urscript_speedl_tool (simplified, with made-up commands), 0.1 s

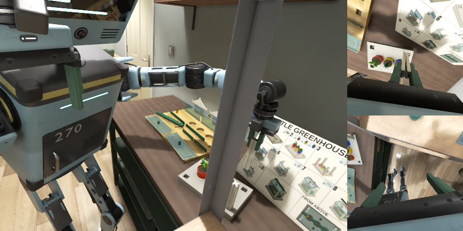R -189 135 251, 0 100 0, -50 0 -86, 110. L 319 384 570, 0 100 0, 69 0 -72, 19. Base. Camera 600, 3 44 90, 100 -7 0

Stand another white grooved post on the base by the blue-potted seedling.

right: speedl(in_tool([0.000, 0.000, 0.000, 0.00, 0.00, 0.00]), a=5)
right: rq_move(0)
left: speedl(in_tool([-0.061, 0.059, 0.139, -0.02, -0.02, -0.07]), a=5)
left: rq_move(229)
set_base([0.000, 0.000, 0.00])
